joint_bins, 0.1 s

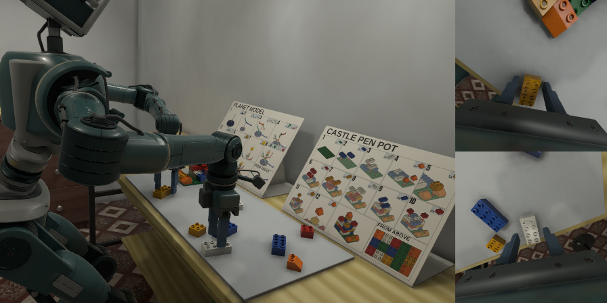R joints 107 103 -117 123 -99 83 33, 285 -445 52, 0 0 -100, -20 -98 0, 48. L joints 82 1 -99 101 80 -83 134, 320 -78 28, 0 0 -100, 55 -83 0, 48. Torso joints 309. Base. Camera -106 -1029 441, 55 80 -26, 83 -55 8

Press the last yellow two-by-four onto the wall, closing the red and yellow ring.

128 128 128 128 128 128 128 112 128 128 128 128 128 128 128 112 128 128 128 128
